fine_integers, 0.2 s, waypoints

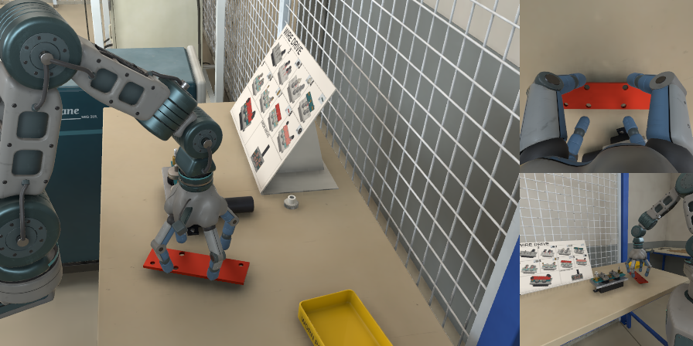R 400 -170 51, 0 0 -100, -4 100 0, 98, tips 0 -58 157, 59 0 157, 0 59 157, -59 0 157. Base. Camera 24 -908 773, 48 69 -54, 84 -54 6
40026,-16987,5067,-555,31398,-69,9822,0,-5833,15728,5886,0,15722,0,5889,15728,-5919,0,15720,0,0,0

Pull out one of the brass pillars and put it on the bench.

40023,-16987,5132,-558,31424,-62,9813,0,-5827,15733,5972,0,15720,0,5977,15727,-5953,0,15720,-5,0,1
